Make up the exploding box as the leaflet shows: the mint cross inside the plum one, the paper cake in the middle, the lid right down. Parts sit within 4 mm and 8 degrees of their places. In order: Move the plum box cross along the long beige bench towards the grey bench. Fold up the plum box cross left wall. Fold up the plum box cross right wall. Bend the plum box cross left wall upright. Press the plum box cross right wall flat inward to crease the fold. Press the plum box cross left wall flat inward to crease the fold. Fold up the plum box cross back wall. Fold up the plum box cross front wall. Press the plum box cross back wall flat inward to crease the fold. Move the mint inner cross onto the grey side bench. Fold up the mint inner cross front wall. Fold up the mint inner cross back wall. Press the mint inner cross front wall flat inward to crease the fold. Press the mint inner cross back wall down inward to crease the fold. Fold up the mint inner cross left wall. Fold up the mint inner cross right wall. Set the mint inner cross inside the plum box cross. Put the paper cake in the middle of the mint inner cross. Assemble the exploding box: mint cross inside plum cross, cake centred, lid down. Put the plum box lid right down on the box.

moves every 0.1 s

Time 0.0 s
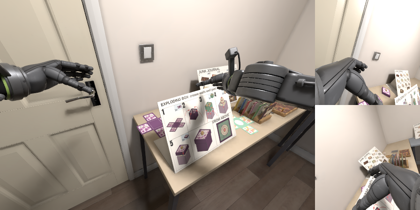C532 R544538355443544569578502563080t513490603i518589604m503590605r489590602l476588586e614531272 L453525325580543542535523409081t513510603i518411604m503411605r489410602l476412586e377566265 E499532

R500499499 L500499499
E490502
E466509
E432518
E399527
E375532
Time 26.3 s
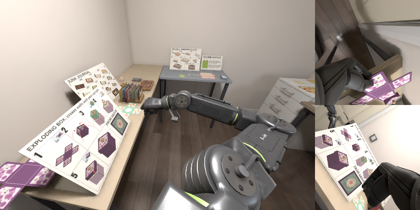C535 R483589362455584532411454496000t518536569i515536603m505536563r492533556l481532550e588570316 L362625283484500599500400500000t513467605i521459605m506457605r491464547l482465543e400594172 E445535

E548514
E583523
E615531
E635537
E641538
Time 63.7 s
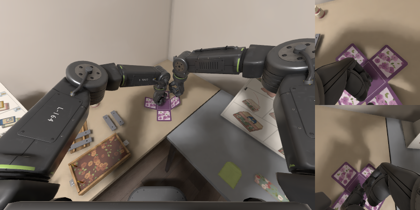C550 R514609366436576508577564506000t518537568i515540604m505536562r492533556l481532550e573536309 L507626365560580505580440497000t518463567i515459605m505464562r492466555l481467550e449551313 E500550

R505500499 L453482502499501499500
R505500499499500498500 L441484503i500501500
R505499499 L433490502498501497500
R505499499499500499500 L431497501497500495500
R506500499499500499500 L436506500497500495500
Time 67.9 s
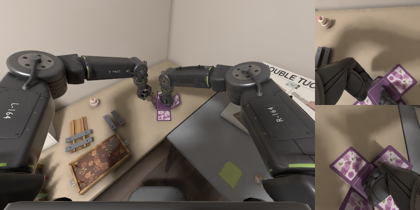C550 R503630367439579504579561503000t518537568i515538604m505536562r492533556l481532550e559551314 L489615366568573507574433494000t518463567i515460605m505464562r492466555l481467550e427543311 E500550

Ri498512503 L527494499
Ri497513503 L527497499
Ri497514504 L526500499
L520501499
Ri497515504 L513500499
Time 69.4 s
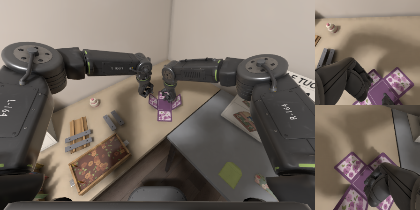C550 R507620366439579505580560503000t518536568i513551607m505536562r492533556l481532550e565545312 L488611366561578512579440491000t518463568i515462604m505464562r492466555l481467550e428538310 E500550

R552467497505500498500i502490498 L468514498
R560478497507500498500i501495499e547479482 L475515499i499500500
R564490497508500497500i501496499 L484512499i499498501
R563499498508500497500 L492507499i500499501
R550509498506500498500 Li500498501
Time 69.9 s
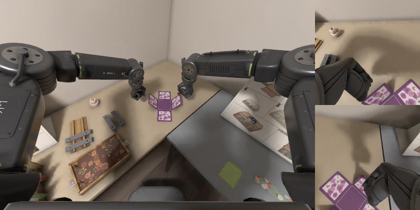C550 R529611366442580512581558508000t518537568i515541605m505536562r492533556l481532550e583537306 L479616366557581514582443490000t518463568i515461604m505464562r492466555l481467550e423539309 E500550

R535515498
R519515498
L499500499
hold
hold
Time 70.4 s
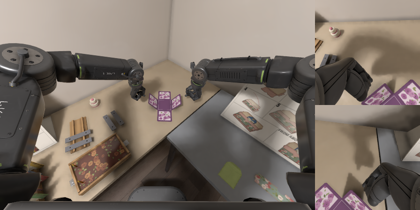C550 R538616366442580514582557510000t518537568i515540605m505536562r492533556l481532550e589539303 L479616366557581514582443490000t518463568i515460605m505464562r492466555l481467550e423539309 E500550

hold
hold
R493504496500502500500 L505505500500502500500
R487509493500504500500 L510509501500504500500
R484508493 L513509501
R485505495 L513505500
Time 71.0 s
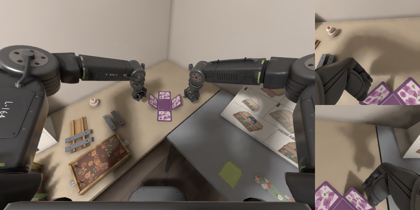C550 R535618365443580516582557508000t518537568i515540605m505536562r492533556l481532550e587540304 L481618367558581512582443488000t518463568i515460605m505464562r492466555l481467550e425540310 E500550

R487500498 L512501498
R488497499 L511497498
R488495499 L510495498
R488493499 L511492499
R488492499e490495504 L512491498
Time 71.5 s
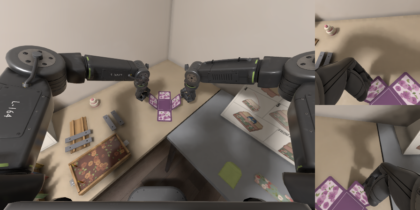C550 R531617365443581516582557507000t518537568i515540605m505536562r492533556l481532550e584540305 L485618366558581512582444487000t518463568i515460605m505464562r492466555l481467550e428540310 E500550

R487492499 L514491498
R487492499 L514492498
R486493500 L515493498
R485494500 L515494498
R485495500 L515495498
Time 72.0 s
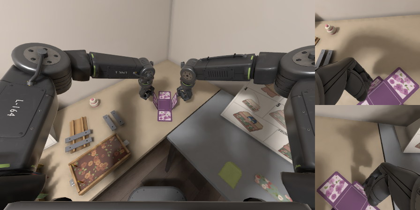C550 R525615365443580516582557507000t518537568i515540605m505536562r492533556l481532550e581538307 L491615366558581512582444487000t518463568i515460605m505464562r492466555l481467550e432539311 E500550

R485496499 L515496498
R485497499 L514497498
R483499499 L508498499
R481502500 L502499499
R479504500 L497499499
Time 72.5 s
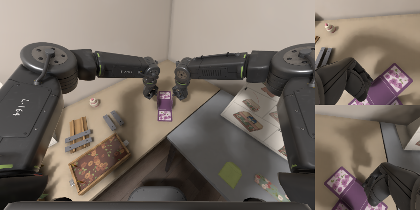C550 R519614365443581516582557507000t518537568i515540605m505536562r492533556l481532550e576538308 L495614366558581512582444487000t518463568i515460605m505464562r492466555l481467550e435539312 E500550

R479506500 L494500499
R480508499 L493500499
R481509499 L493500499
R483511499e481505506 L493500499
R484512500e483507505 L493501499
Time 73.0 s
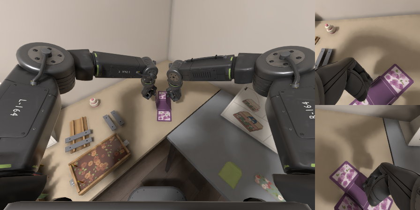C550 R512617365443581516582557507000t518537568i515540605m505536562r492533556l481532550e570540311 L493614366558581512582443487000t518463568i515460605m505464562r492466555l481467550e434539311 E500550

R486513500 L491502500
R487514499 L488503499
R489515499 L487504500
R491516499 L486505499
R492516499 L487506500
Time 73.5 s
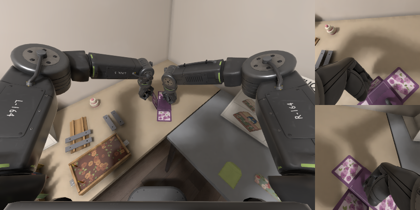C550 R507623365443581516582557507000t518537568i515540605m505536562r492533556l481532550e565544312 L489616366558581512581443487000t518463568i515460605m505464562r492466555l481467550e430540311 E500550

R495516499 L489506499
R497512499 L492504499
R499507499
hold
hold
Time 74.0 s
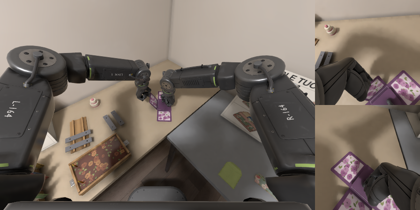C550 R506628366443581516582557507000t518537568i515540605m505536562r492533556l481532550e563547313 L486618366558581512582443487000t518463568i515460605m505464562r492466555l481467550e428541310 E500550

R500500499
hold
hold
hold
Ri499501500
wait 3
Ri499502501
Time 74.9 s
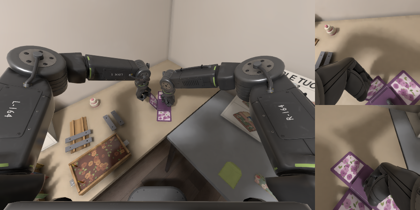C550 R506628366443580516582557507000t518537568i515540604m505536562r492533556l481532550e563547313 L486618366558581512582443487000t518463568i515460605m505464562r492466555l481467550e428541310 E500550

Ri499503501
Ri499502501
Ri500501500
hold
hold
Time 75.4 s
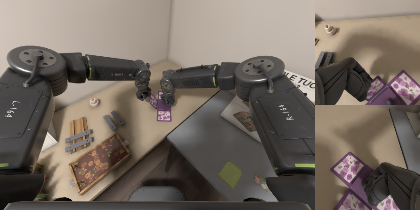C550 R506628366443580516582557507000t518537568i515540604m505536562r492533556l481532550e563547313 L486618366558581512582443487000t518463568i515460605m505464562r492466555l481467550e428541310 E500550

hold
R499495499
R500490499
R503484499i500498500
R508481498
R514479498
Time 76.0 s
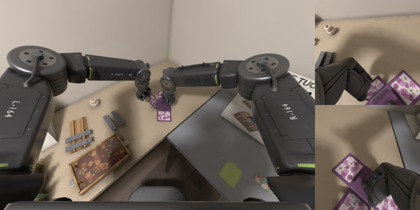C550 R506624365443581516582557507000t518537568i515540604m505536562r492533556l481532550e565545312 L486618366558581512582443487000t518463568i515460605m505464562r492466555l481467550e428541310 E500550

R519479498i500501500e517487495
R525482498e520488494 L495501499
R529485498500499500500e522489493 L490503499
R531491498500499502500 L486504499
R532498498500499504500 L486502499
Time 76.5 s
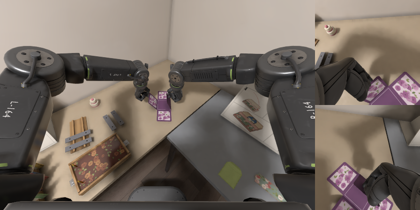C550 R515618365442580516582557508000t518537568i515540604m505536562r492533556l481532550e573540310 L484618366558581512581443487000t518463568i515460605m505464562r492466555l481467550e427541310 E500550

R529512498500499505500 L487501499
R524524498500499506500 L489500499
R516528498500499505500
R509524499501499504500
R504515499 L498499499
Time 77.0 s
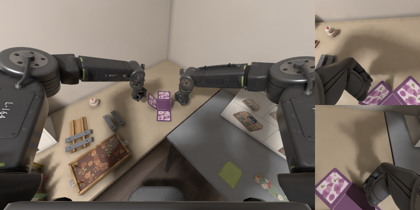C550 R524625365437576515577563509000t518537568i515540604m505536562r492533556l481532550e581545307 L480619366558581512582443487000t518463568i515460605m505464562r492466555l481467550e424541309 E500550

hold
hold
hold
hold
R495501499 L501501499
R490502499 L503501499
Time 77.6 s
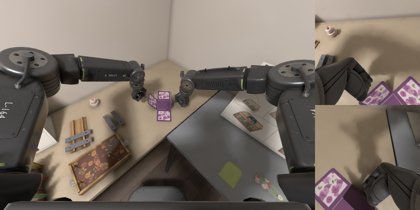C550 R524627365436575515577563510000t518537568i515540604m505536562r492533556l481532550e582546307 L480619366558581512582443487000t518463568i515460605m505464562r492466555l481467550e424541309 E500550

R488502499 L506501499e508499502
R489501499 L509500499
R493500499 L510498499
L511497498
L511494498
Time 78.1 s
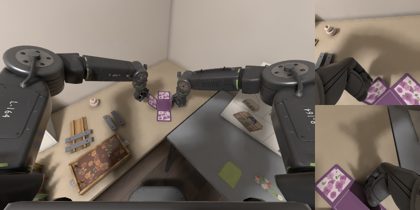C550 R520628365436575515577563510000t518537568i515540604m505536562r492533556l481532550e579547308 L483619366558581512582444487000t518463568i515460605m505464562r492466555l481467550e427540310 E500550

L511492498
L513491498
L513491498
L514492498
L514493499
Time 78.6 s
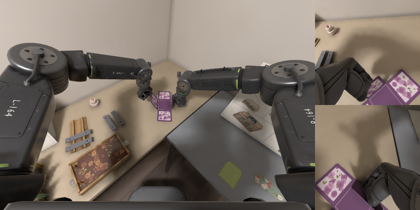C550 R520628365436575515577563510000t518537568i515540604m505536562r492533556l481532550e579547308 L488616366558581512582444488000t518463568i515460605m505464562r492466555l481467550e430539311 E500550

L515494499
L515495498
L515496498
L516497498
L518499498
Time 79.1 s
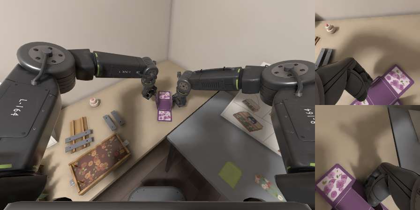C550 R520628365436575515577563510000t518537568i515540604m505536562r492533556l481532550e579547308 L494614366558581512582444487000t518463568i515460605m505464562r492466555l481467550e434539311 E500550

L519501498
L520504498
L520506498
L519508498
L518509498
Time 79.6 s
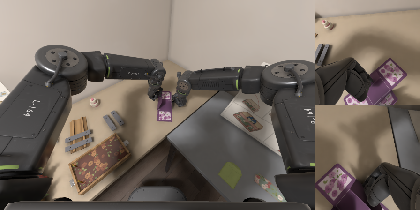C550 R520628365436575515577563510000t518537568i515540604m505536562r492533556l481532550e579547308 L502616366558581512582444487000t518463568i515460605m505464562r492466555l481467550e441541312 E500550

R499499499 L517511498
L516512498
Ri499503501 L514513499
Ri500500501 L512514499
Ri500499500 L510515499501499500500
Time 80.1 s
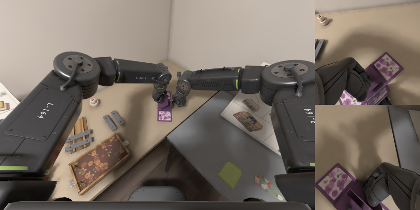C550 R520628365436575515577563510000t518537568i514542605m505536562r492533556l481532550e579547308 L508622366558581512582444488000t518463568i515460605m505464562r492466555l481467550e447545313 E500550

L508516498
L506517498
L504516498
L503512499
hold
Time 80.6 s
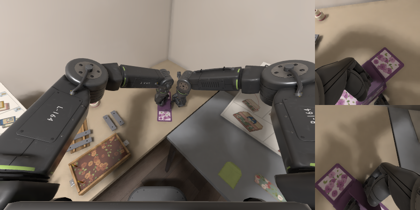C550 R520628365436575515577563510000t518537568i515539604m505536562r492533556l481532550e579547308 L510628365557581513582444488000t518463568i515460605m505464562r492466555l481467550e450549313 E500550

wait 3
Li499499500
hold
Li499498501
Li499498501
Li500498501
hold
hold
Li499498501
hold
hold
Li499497501
hold
hold
Li499497501
hold
hold
L500496499500501500500i499496501
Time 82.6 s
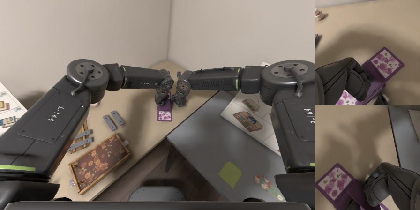C550 R520628365436575515577563510000t518537568i515539604m505536562r492533556l481532550e579547309 L510628366558581513582444488000t518463568i515461604m505464562r492466555l481467550e451550313 E500550

L500491499
R500499499500501500500 L497485499
L492481499i500499500
L485479499
L480479499i500499500
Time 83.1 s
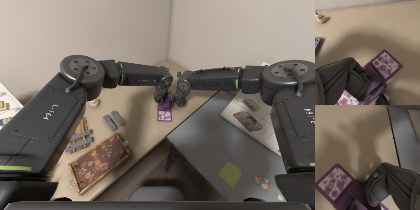C550 R520628365436575516577563509000t518537568i515539604m505536562r492533556l481532550e579547308 L509623366558581513582444487000t518463567i515461604m505464562r492466555l481467550e448547313 E500550

R504497499500500499500 L475481500i500499500
R508493498500500498500e502494499 L472485500i500499500
R510486498500500496500e502487498 L468491500500500498500i500499500
R508478498500501495500 L467495500500500497500i500499500
R505469499500501494500 L472494500500500498500i500499500
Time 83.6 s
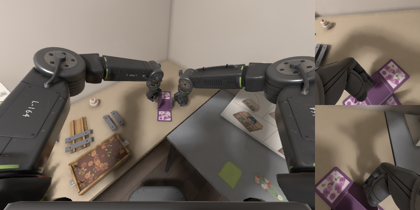C550 R523624365438577516579561509000t518537568i515539604m505536562r492533556l481532550e580544308 L498618366559580513581443487000t518463568i515462604m505464562r492466555l481467550e437542312 E500550

R502465499499501494500 L479491500500500501500i500499500
R501472499 L488491499i500499500
hold
R500493499500500499500 Li500499500
hold
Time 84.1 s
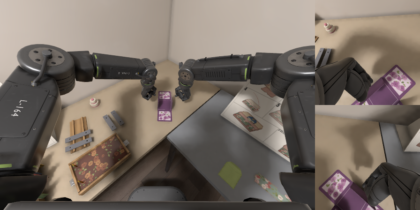C550 R524615365443580516582557508000t518537568i515539604m505536562r492533556l481532550e580539307 L493615366558580513581443487000t518463568i515463604m505464562r492466555l481467550e433540311 E500550

hold
Li500499500
R499499496 L501499498
R495497486 L505497497
R489496477 L510496495e510496501
R482496479 L517496493
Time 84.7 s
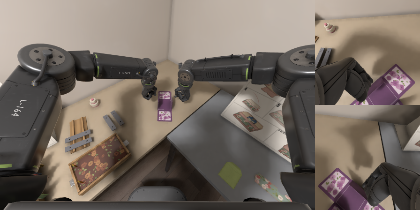C550 R523615362443580516582557508000t518537568i515539604m505536562r492533556l481532550e580538307 L494615366558580513581443487000t518463568i515463603m505464562r492466555l481467550e434540311 E500550

R477497488 L520498492
R473499496 L510499493
R470500500e475501509 L495500496
R469500501 L482500498
R470499501 L475499498
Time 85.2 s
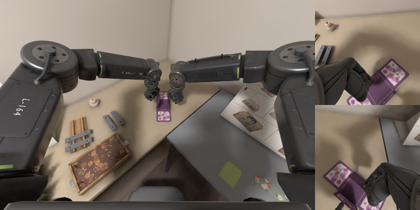C550 R513615360443581516582557507000t518537568i515539604m505536562r492533556l481532550e573537309 L496615364558581513581443487000t518463568i515463603m505464562r492466555l481467550e435538311 E500550

R477498502 L477499496
R485499505 L484499493
R491499507500496500500 L490499491500499499500
R494499509500491499500 L493499490500498498500
R494499510500487499500 L494500489499497497500
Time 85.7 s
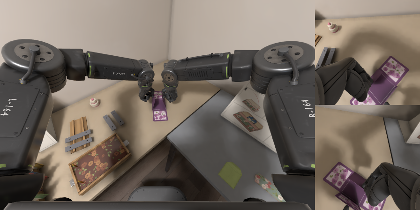C550 R506614362443581514582557510000t518537568i515539604m505536562r492533556l481532550e568538311 L490615362559580513581443488000t518463568i515463603m505464562r492466555l481467550e429537310 E500550

R492499510501485498500 L494500489499496496500
R491499510501484498500 L495500489500496496500
R490499510501483498500 L497500489500496496500
R490499509501483499500 L499500490500496496500
R491499509501483499500 L501500490500495495500
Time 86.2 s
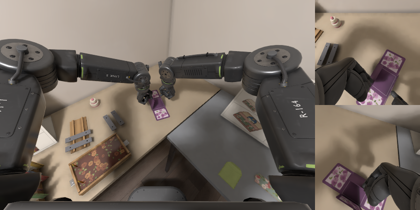C550 R503614366443582502579554528000t518537568i515539604m505536562r492533556l481532550e564541312 L489615358562577516578438492000t518463568i515463603m505464562r492466555l481467550e425537309 E500550

R492499508501484499500 L503500491500495495500
R492499508501484499500 L505500492500496495500
R492499507501484498500e486505503 L507500493500496495500
R491499506501484498500e487505502 L507500493501496496500
R491499505501483499500e487503502 L508500494501496496500
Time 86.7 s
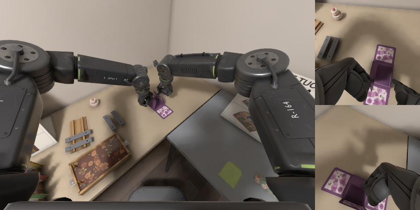C550 R500614369446583490572553545000t518537568i515539604m505536562r492533556l481532550e560543313 L491615356566573520575433497000t518463568i515463603m505464562r492466555l481467550e423537308 E500550

R491499504501484499500e488505502 L509499494501496496500
R491499503501485499500 L509499496501496496500
R490500501501487499500 L509500497500497496500
R493500500501491499500 L507500498500498497500
hold
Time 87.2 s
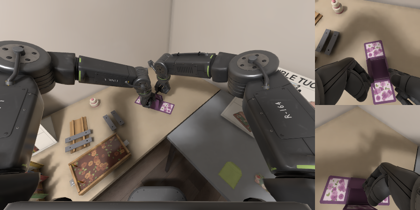C550 R496614370450584481563551559000t518537568i515539604m505536562r492533556l481532550e556544313 L494615355568569524571430499000t518463568i515463603m505464562r492466555l481467550e423537308 E500550

hold
hold
hold
R497499499 L502499499
R495499499 L505499499
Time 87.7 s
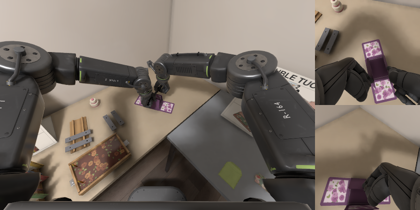C550 R495614370450584480562551560000t518537568i515539604m505536562r492533556l481532550e556544313 L495615355569569524571429500000t518463568i515463603m505464562r492466555l481467550e423537308 E500550

R493499498 L507499500
R493499497 L508499500
R495499497
L503500500
hold
